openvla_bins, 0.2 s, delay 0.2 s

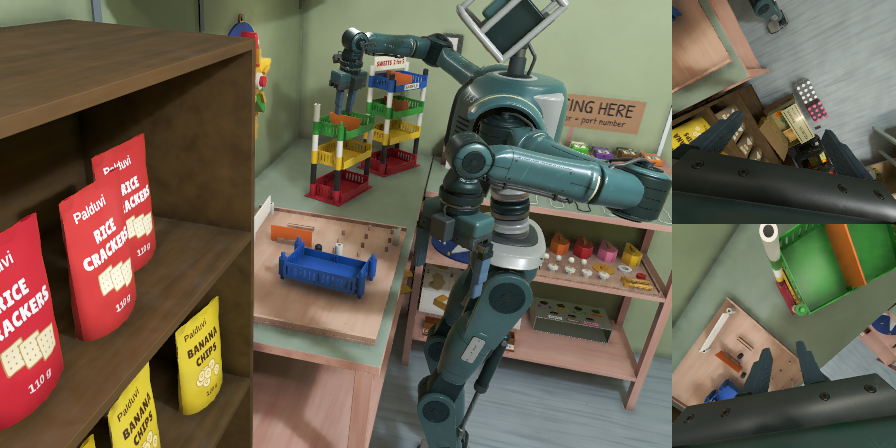R 23 -350 1747, -15 85 50, 74 -24 63, 34. L 186 83 956, -7 90 43, 63 37 -68, 110. Base. Camera 1580, 7 -90 -42

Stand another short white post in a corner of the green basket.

144 160 117 126 128 127 79 128 128 128 128 128 128 255 128 128 128
